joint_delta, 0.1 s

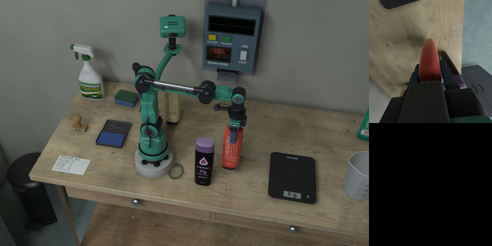R joints -1 -3 94 0 90 3, 287 4 211, 0 0 -100, -4 -100 0, 36. Camera 310 -984 1215, -14 70 -70, 98 20 0

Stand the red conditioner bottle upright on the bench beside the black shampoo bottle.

R580542533498499420464
